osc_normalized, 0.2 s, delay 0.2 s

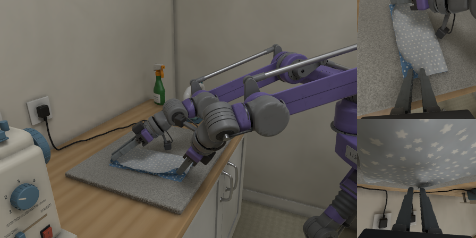R 865 -249 45, 82 -12 -55, 20 98 8, 14. L 690 -98 47, 19 -57 -80, -75 -61 25, 14. Camera 900 514 457, -29 -88 -37, -95 32 -2

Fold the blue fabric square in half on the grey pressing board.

[0.053, 0.048, -0.019, 0.000, 0.000, 0.000, 0.66, 0.037, 0.059, -0.017, 0.000, 0.000, 0.000, 0.66]
